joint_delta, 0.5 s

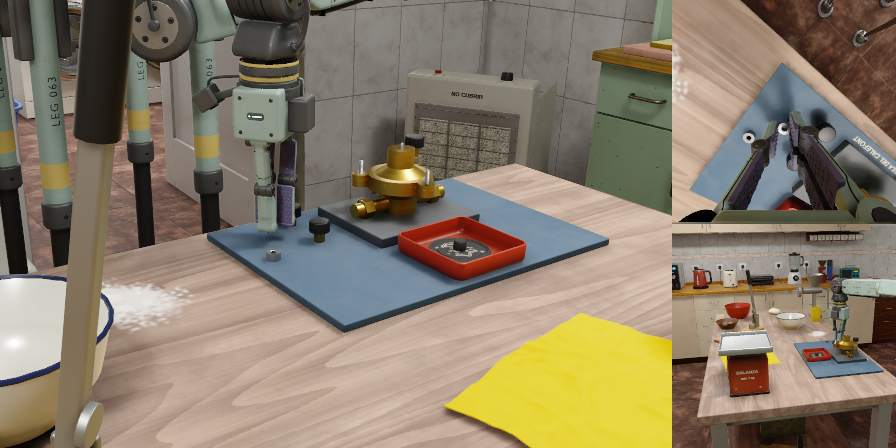R joints -46 106 86 118 74 86 74, 634 -109 42, 0 0 -100, -55 84 0, 13. Torso joints 501. Camera 1341 -631 371, -70 61 -36, 65 76 2

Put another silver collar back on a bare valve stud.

R454529465488454517411497
